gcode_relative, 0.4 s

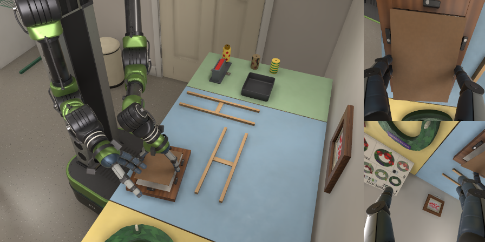R 573 -394 973, 74 16 -66, -55 71 -44, 126, tips 0 -75 146, 12 74 146, -12 74 147. L 507 -220 808, 0 3 -100, 95 30 1, 123, tips 0 71 146, 12 -70 147, -12 -70 147. Base. Camera 969 -777 1722, -39 60 -69, 84 54 0

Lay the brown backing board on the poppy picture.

T2 G91 G1 X-0.3 Y1.4 Z-7.3 A0.0 B0.0 C0.0 S122.4
T2 M100 (thumb) 0.0 11.3 -3.0
T2 M100 (index) 0.0 -9.6 -2.2
T2 M100 (middle) 0.0 -8.7 -2.3
